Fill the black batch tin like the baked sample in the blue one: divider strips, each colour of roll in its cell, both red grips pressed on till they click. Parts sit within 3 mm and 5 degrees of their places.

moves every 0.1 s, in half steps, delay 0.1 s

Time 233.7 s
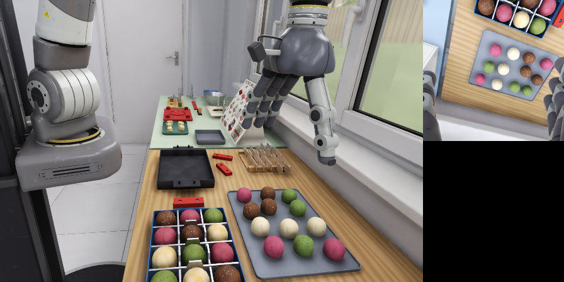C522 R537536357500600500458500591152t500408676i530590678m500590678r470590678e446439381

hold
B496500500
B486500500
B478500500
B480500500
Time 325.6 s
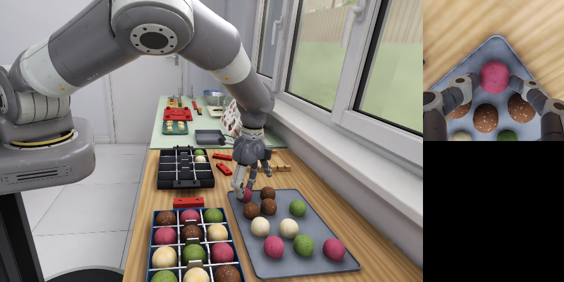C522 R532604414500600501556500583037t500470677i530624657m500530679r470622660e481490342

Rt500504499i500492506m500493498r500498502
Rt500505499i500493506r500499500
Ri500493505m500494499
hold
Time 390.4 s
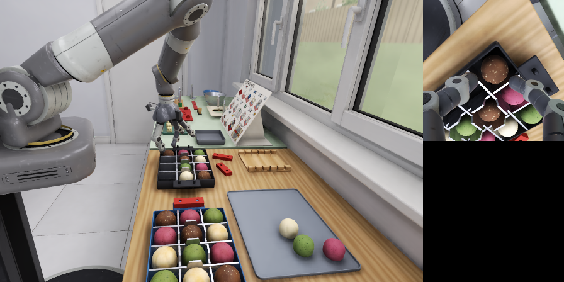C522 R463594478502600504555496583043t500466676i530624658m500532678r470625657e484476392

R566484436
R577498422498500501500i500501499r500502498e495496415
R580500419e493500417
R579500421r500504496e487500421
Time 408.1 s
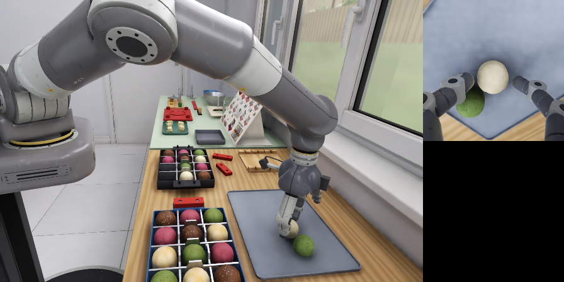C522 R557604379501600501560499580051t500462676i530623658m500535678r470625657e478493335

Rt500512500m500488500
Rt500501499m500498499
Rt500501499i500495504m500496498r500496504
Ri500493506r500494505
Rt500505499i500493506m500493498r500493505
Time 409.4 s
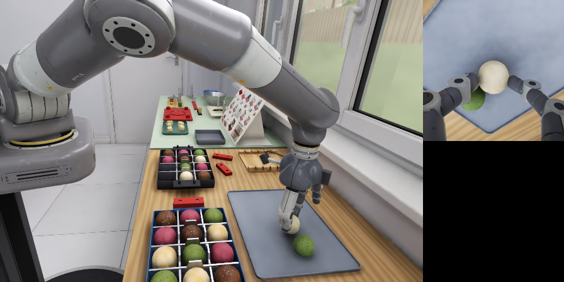C522 R557599379501600501560499580037t500468676i530611667m500529678r470612666e476489335

R454454537e473460500
R428480556e473460500
R414494567e474464503
R412498568e478468504
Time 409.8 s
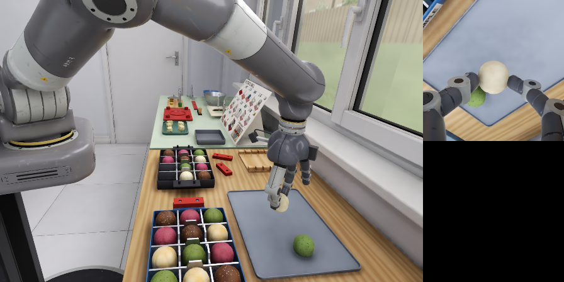C522 R547588386501600501560499580037t500468676i530611668m500529678r470611668e470481335

R412500568
R412500568502498501500
R412500568
R412498566e490480514
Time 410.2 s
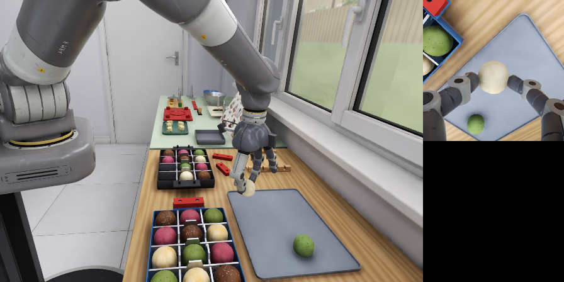C522 R527588401502600501560498580037t500468676i530611668m500529678r470611668e466473338

R414498567e494484515
R414500567e498482520
R412500568502500501500e500482527
R412500568
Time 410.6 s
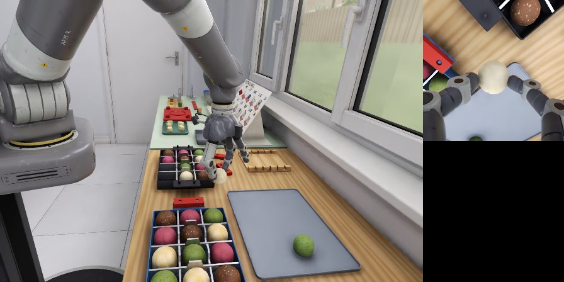C522 R508588416502600501560498580037t500468676i530611668m500529678r470611668e464468342

R412500568
R414500569e512486539
R412500568504500501500e514492539
R412500566e514492546
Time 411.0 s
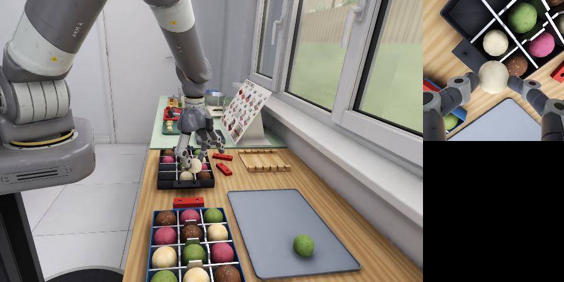C522 R489588431503600501560497580037t500468676i530611668m500529678r470611668e465464351

R414500567e517492557
R420506562e520496562
R444524544e524506553
R471536523e526516539
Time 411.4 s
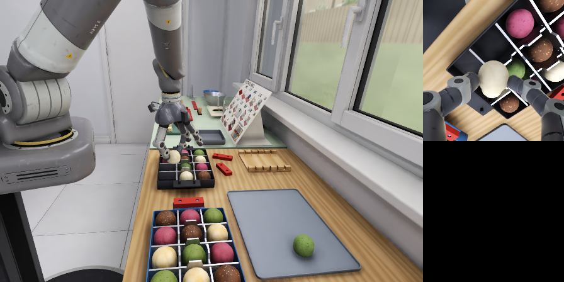C522 R470589446503600502560497580037t500468676i530611668m500529678r470611668e469462364

R490526507
R496510501
R498500499
hold
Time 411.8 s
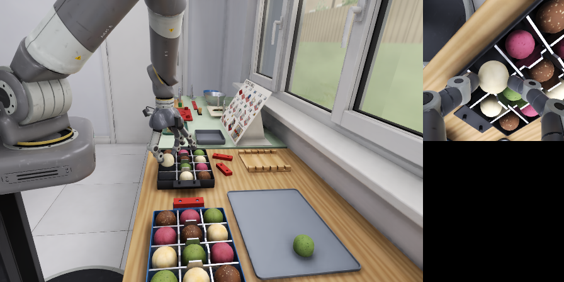C522 R466594449502600502560497580037t500468676i530611668m500529678r470611668e472464370

hold
hold
R500508500500504500500
R500518500500508500500
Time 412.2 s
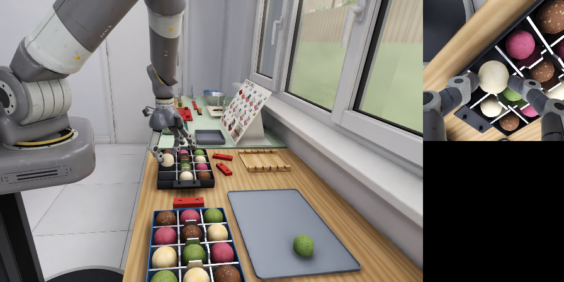C522 R466594449502600503560496580037t500468676i530611668m500529678r470611668e472464370

R500522500500506500500
R498522499500504500500
R498522499
R500520500
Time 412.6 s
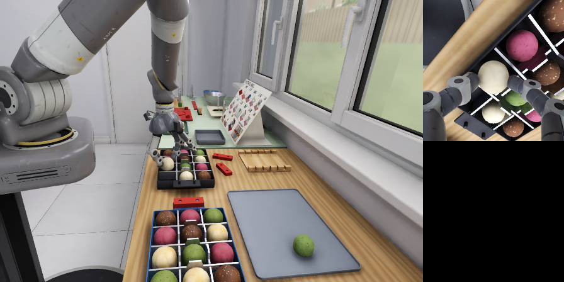C522 R465599449502600502563497577037t500468676i530611668m500529678r470611668e475465372

R500512500
hold
hold
Rt500503500m500495499
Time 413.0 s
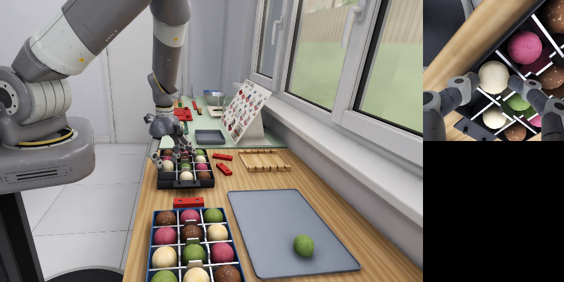C522 R465601449502600502563497577037t500469676i530611668m500529678r470611668e476467374

Rt500501500m500498500
Rt500499500m500501500
Rt500498500m500502500
Rt500497500
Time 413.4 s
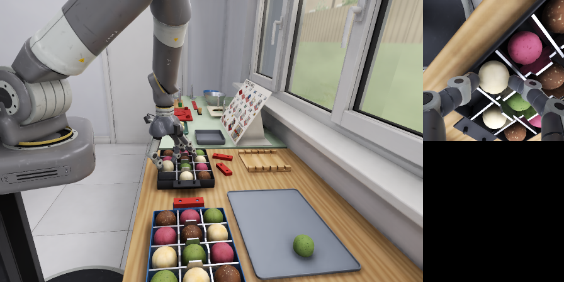C522 R465601449502600502563498577039t500469676i530611668m500531679r470611668e476467374

hold
hold
R500498500
R500492500t500497501
Rt500498501i500502498r500503498
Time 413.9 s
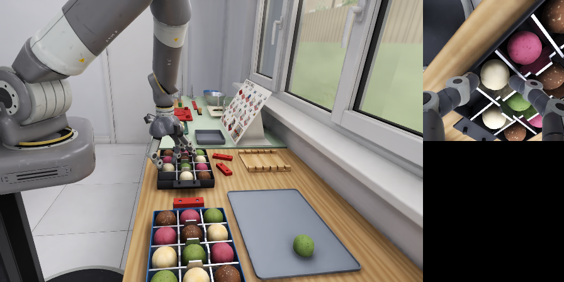C522 R466601449502600502563497577041t500467675i530611668m500531679r470611668e476467374

R501496498t500499500i500508494r500508494
Ri500511492r500511492
Rr500510492
R500496500i500506495r500507494
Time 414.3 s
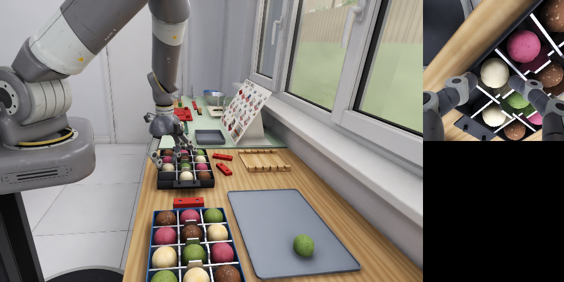C522 R466600449502600502563497577042t500466676i530617663m500531679r470617663e475466373

R506474495500498500500i500503497
R517456484500492500500t500497500i500503498m500504499e475484455
R545464461500482500500t500495500m500506499e476494433
R570484439499470502500t500495500r500501499e480506424
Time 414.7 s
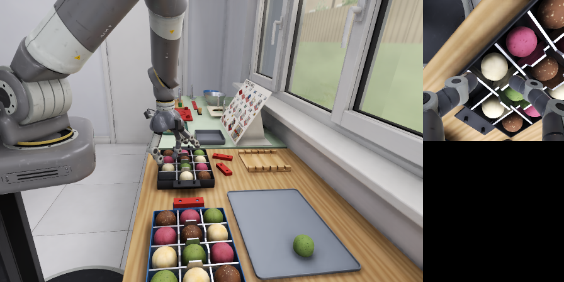C522 R467595447503600503561496579043t500465676i530623658m500532678r470624658e472463368

R581496428499466502500e483512422
R584500426498466499500e485516431
R584500426498464499500
R583500428498464499500
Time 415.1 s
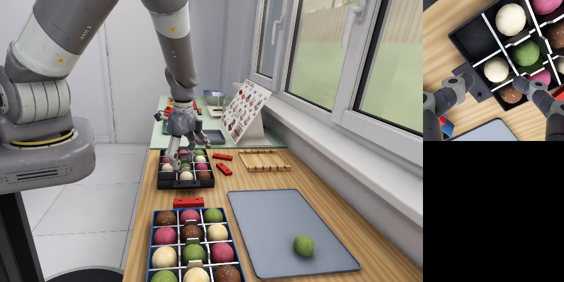C522 R484592433501600503540497591053t500461676i530625657m500537678r470625657e468466352

R582500426498466499500
R581500428498466499500e491520458
R584500426498464499500e495524461
R584502426499464498500e497522468
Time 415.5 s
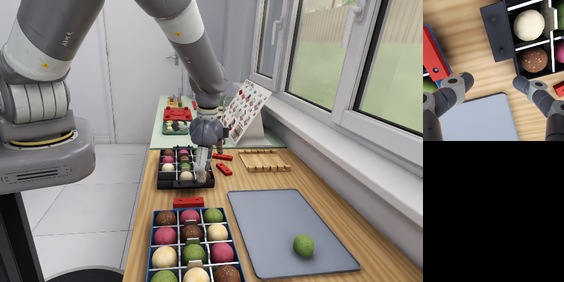C522 R502592417499600503514497599053t500461676i530624657m500537678r470625657e465470340

R581500428497464497500e500522473
R581500428496466499500
R583500428498466499500
R583500428499464498500
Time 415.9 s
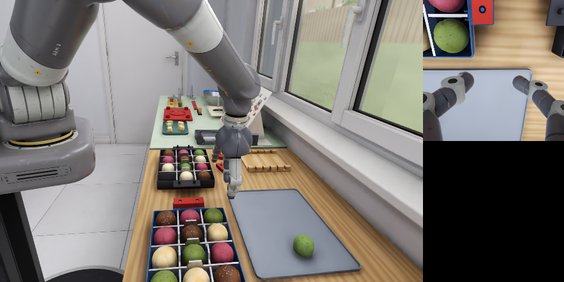C522 R520592400499600502487498599053t500461676i530624657m500537678r470625657e464476333

R581500428499464498500e510528486
R581500428498464499500e516532488
R583500428498466499500e519532493
R581500428497466497500e521532498
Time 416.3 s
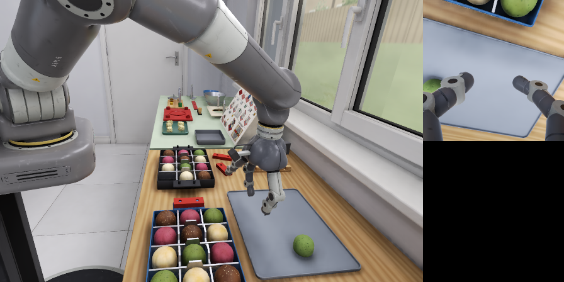C522 R538592384498600502460497592053t500461676i530624657m500537678r470625657e467482330

R581502430497464497500
R578504431499466498500
R561514449499474498500
R537522465499484498500
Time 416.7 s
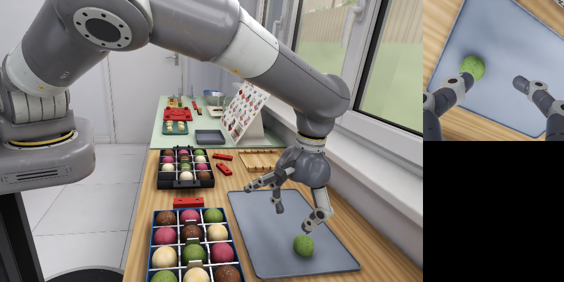C522 R556593369498600501437498578053t500461676i530624657m500537678r470625657e472490330

R519516485499492498500
hold
hold
hold
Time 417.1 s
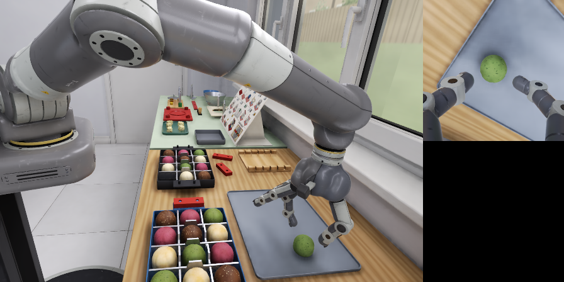C522 R561596364499600501431499573053t500461676i530624657m500537678r470625657e475493331

R500516500
R499532502e507520496
R499540502e508524494
R499534502e507520496
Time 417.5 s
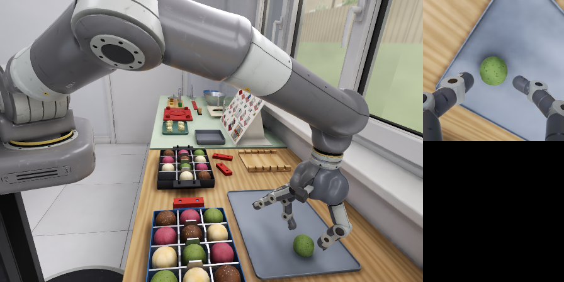C522 R561599364499600500432499573053t500461676i530624657m500537678r470625657e476495330

R498520501e502510499
R498506499498500499500e500502500
hold
Rt500504500m500497500
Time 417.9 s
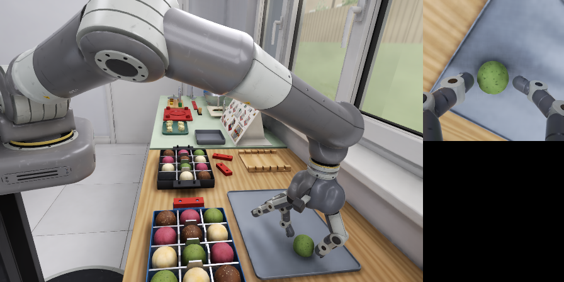C522 R561604364499600500432500573053t500461676i530624657m500537678r470625657e477498330

Rt500512500m500489500
Rm500489500
Rt500512500m500489500
Rt500500499m500499500
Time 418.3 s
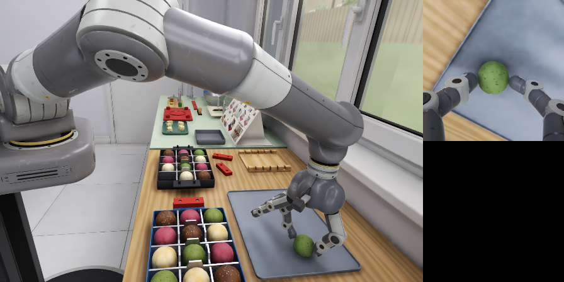C522 R561604364500600500432500573039t500468676i530624657m500530678r470625657e477498330

Rt500501499i500496504m500497499r500496504
Ri500493506m500496498r500493506
Rt500504499i500493506m500493498r500493506
Rm500494499
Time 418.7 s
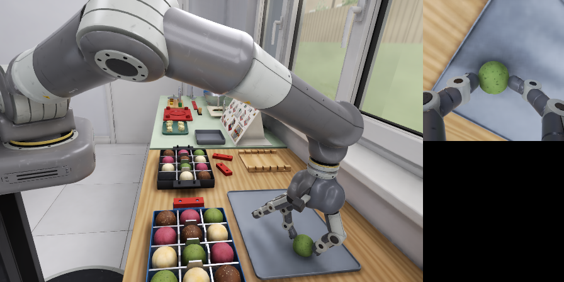C522 R561604364499600500432500573038t500468676i530620661m500530678r470620661e477498330

Ri500496503r500495504
Rr500495503
R500496500i500497502r500496503
R500476500i500497502r500497502
R499452502i500497502r500497502
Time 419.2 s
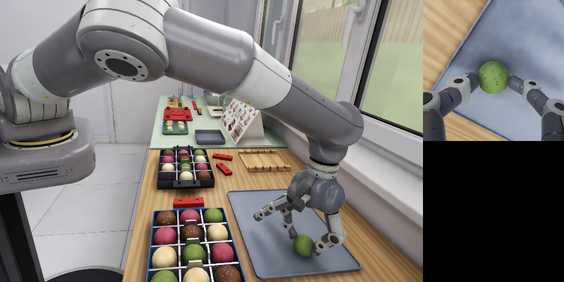C522 R561604364499600500432500573037t500469676i530615665m500529678r470613666e477498330

R497436503i500497502
R489434509
R463450529500498500500e473462494
R436472548502496501500
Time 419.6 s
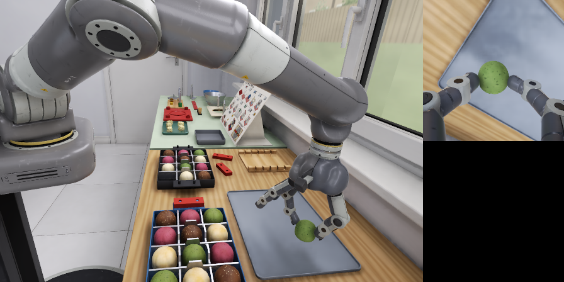C522 R560592365500600500432500573037t500469676i530612667m500529678r470611668e473490331

R423490559502496501500
R418498562499496502500
R418500562501496502500e476474497
R420498562501494502500e477478493
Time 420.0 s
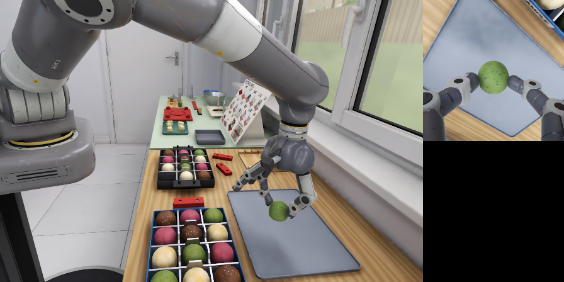C522 R544588377500600500430500571037t500469676i530611667m500529678r470611668e466481330

R416500559e480478498
R417500563501496502500e482478503
R417500563501494502500e486480506
R418498562501494502500e490480507
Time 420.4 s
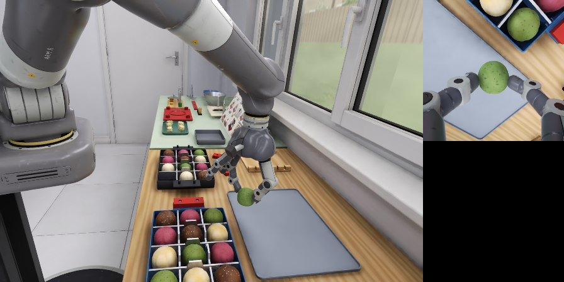C522 R526588391499600500427500569037t500469676i530611667m500529678r470611668e462476330

R418500562501496502500
R420500562502496501500
R418500562502494501500
R418498560501494502500e502490515
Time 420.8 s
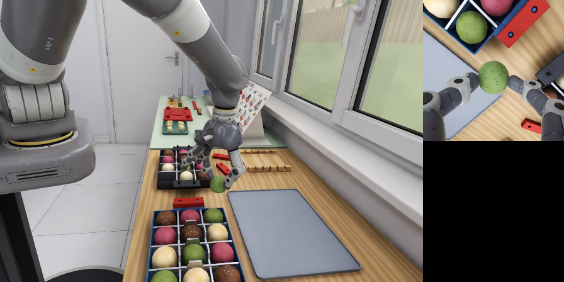C522 R506588406499600500424499565037t500469676i530611667m500529678r470611668e459470334

R418498562503496503500e508496517
R418500562503496503500e512494522
R418500562501494502500e516492530
R418500562501494502500e520492537
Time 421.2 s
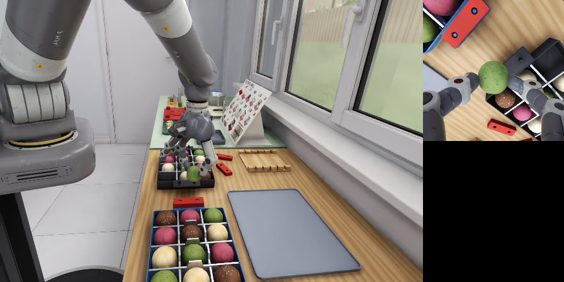C522 R489588418499600501423498563037t500469676i530611667m500529678r470611668e461468338

R420502560501496502500e526496541
R426508556501496502500e529500544
R449524539e531508538
R474536519e530514527
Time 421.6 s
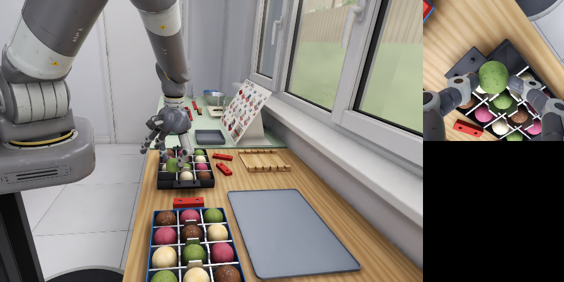C522 R472589431498600501420498560037t500469676i530611667m500529678r470611668e466467347

R492526506
hold
hold
hold
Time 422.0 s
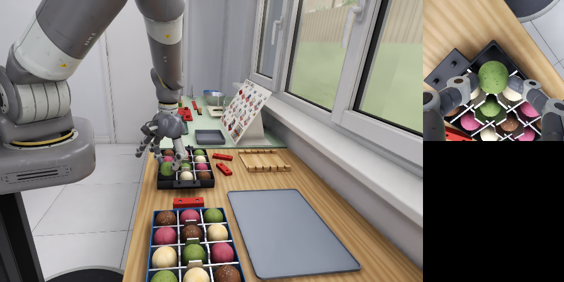C522 R469594433497600501420497560037t500469676i530611667m500529678r470611668e470468352

R500500500
R500508500500498500500
R504522501502498501500
R506532502502498501500
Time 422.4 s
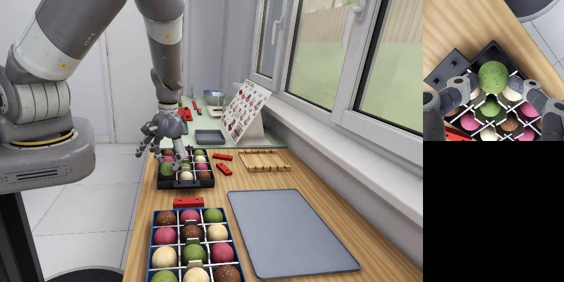C522 R469595433497600501420497560037t500469676i530611667m500529678r470611668e471469352

R502532501
R500522500
hold
hold
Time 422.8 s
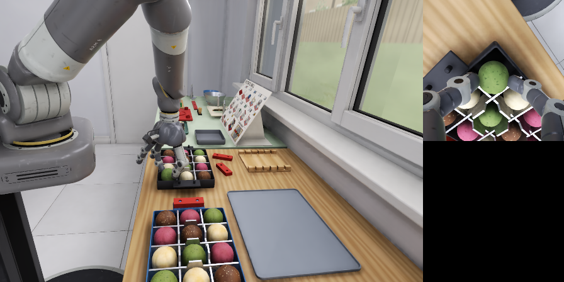C522 R469601434497600502419496559037t500469675i530611667m500529678r470611668e474472354

hold
R498504499t500502500m500497499
Rt500499500m500499500
Rt500498500m500501500
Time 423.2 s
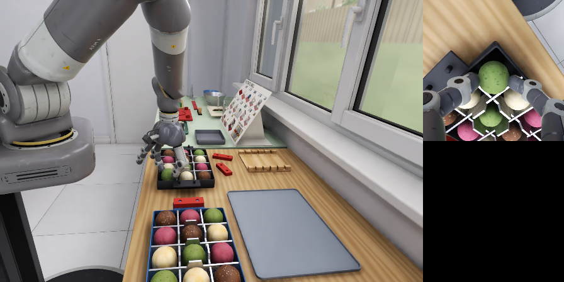C522 R469601434498600502419497559037t500469675i530611667m500530678r470611668e474471354

Rm500502500
R501500498m500501500
R501494498
R500492500t500498501
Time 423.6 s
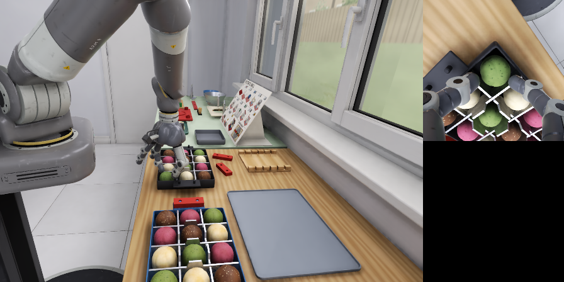C522 R469601433498600502419497559040t500469675i530611667m500532679r470611668e474471354

Ri500505496r500506496
Ri500509493r500510493
Ri500510492r500511492
Ri500508494r500508494
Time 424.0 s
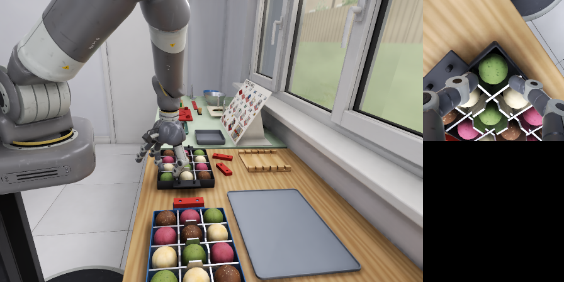C522 R469600434497600502419496559041t500467676i530617663m500532679r470618663e473471353

R497502497499500498500t500501500i500506495m500497499r500505496
R492504493t500502500i500500501m500496499r500501499
R489504495499500498500t500505500i500502499m500494500r500502498
Rt500505500
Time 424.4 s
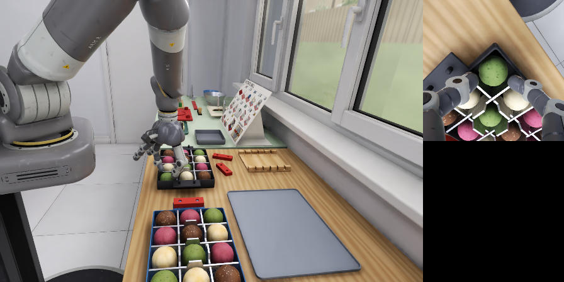C522 R468600433498600501419498559039t500467676i530623658m500530678r470623659e473470354

Rt500505500m500495500
Rt500505500m500495500
Rt500505500m500494500
Rt500505500m500495500
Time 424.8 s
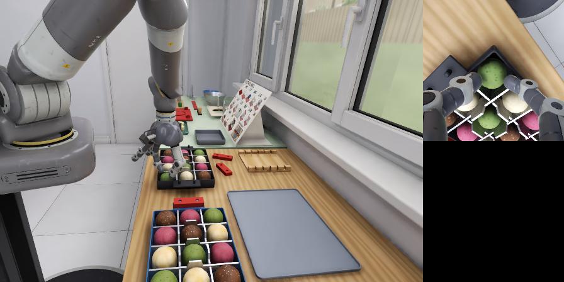C522 R468601432499600501419498559028t500473676i530624658m500524678r470624657e473470355

Rt500505500m500495500
Rt500505500m500494500
Rt500501500m500498499
Rt500501499i500499501m500497498r500497503
R502502501i500498502m500497498r500495504
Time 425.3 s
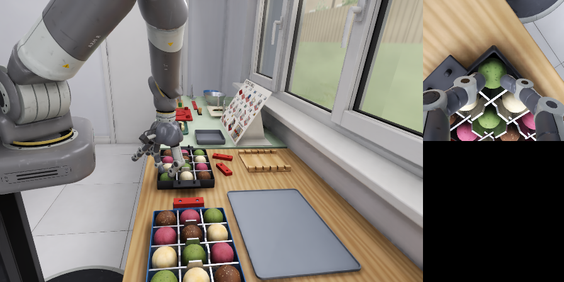C522 R468601433499600501419498559019t500477676i530624658m500519679r470624657e473470354

R503502505t500503499i500497503m500496499r500495504
R505500506
Ri500498502r500496503
Rt500501500i500499500m500498500r500499501
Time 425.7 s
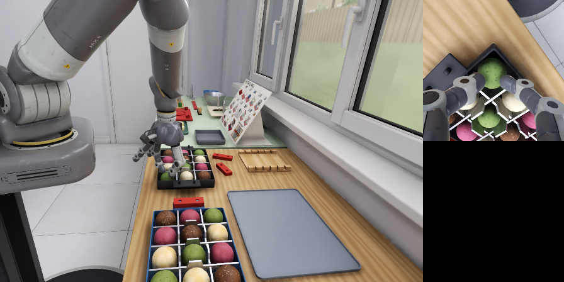C522 R468601433499600501419498559018t500477676i530621660m500519678r470619661e473470355

Rt500499500i500501499m500500499r500501499
Rt500498500m500502500
Rt500496500m500503500
Rt500495500m500505500
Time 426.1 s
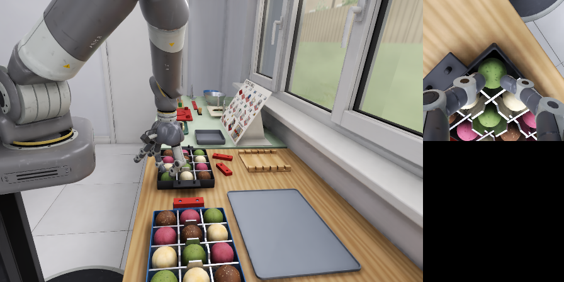C522 R468601433499600501419498559020t500477676i530618663m500520678r470619661e473470355

Rt500492500i500504496m500508500r500502499
Rt500495500i500505496r500503498
Rr500503497
Rr500502498
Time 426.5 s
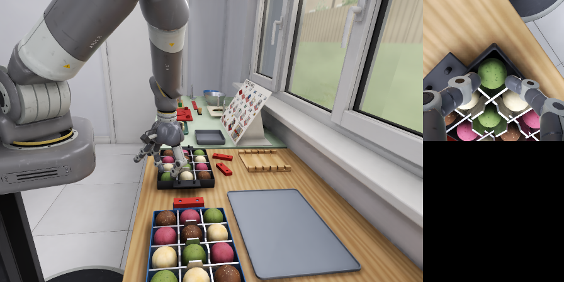C522 R468601433499600501419498559034t500470676i530619662m500527678r470622659e473470355

Ri500505496r500503497
hold
hold
R502474501500502500500r500505496e487494488
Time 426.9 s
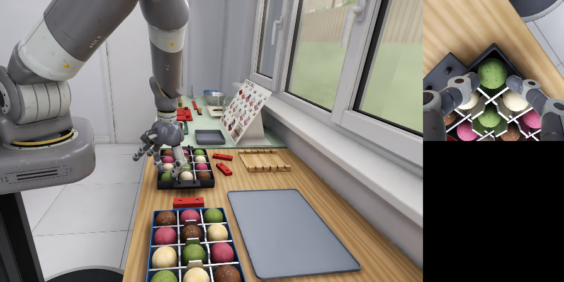C522 R468601433499600501419498559035t500470676i530624658m500528678r470621660e473470355

R503452503500508500500t500496500m500504500e475482480
R507456504500520500500t500487500m500513500e477482487
R512474508500530500500t500479500m500521500r500501499e488490499
R518486511499534502500t500474500m500526500
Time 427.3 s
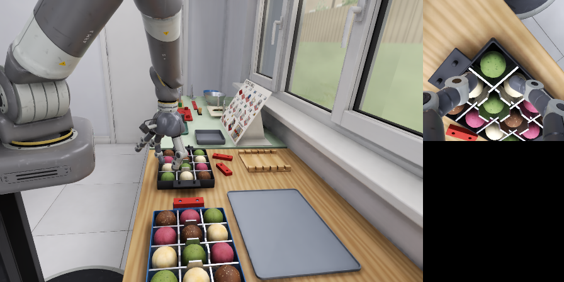C522 R470592434499600501428499570055t500460676i530625657m500539678r470625657e469467352

R518492509499534502500t500479500m500520500
R518496509500536500500
R518500509500538500500
R518500511500538500500
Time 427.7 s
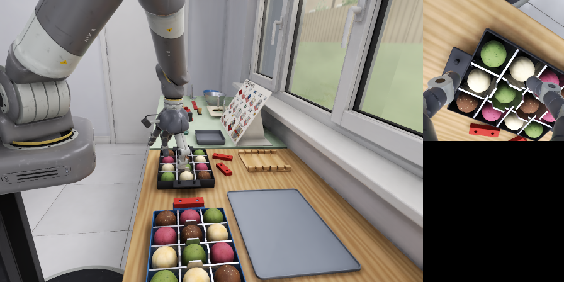C522 R474591436499600501447498585093t500441676i530625657m500558678r470625657e469466354

R518500511500536500500e505502510
R518500509500536500500e506504508
R516500509500536500500e505502510
R516498511500536500500e505498512
